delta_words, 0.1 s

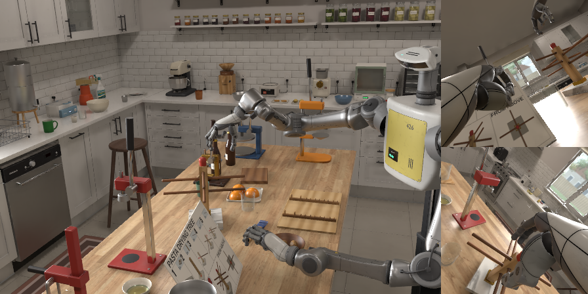R -14 565 1749, -13 99 1, -99 -12 -6, 70, tips 12 8 134, 25 94 135, 7 94 136, -11 44 71. L 87 828 1395, -66 57 49, 52 82 -25, 0, tips 27 -88 110, 25 -98 118, 5 -91 120, -14 -84 114. Base. Camera 942, -1 31 95, 100 4 0

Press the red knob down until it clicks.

R right 3 up 1 near 4 tipaway 0 close 1t500500500i500500500m500500500r500500499 L right 0t501497498i500504499m500500500r500500500 B500500500
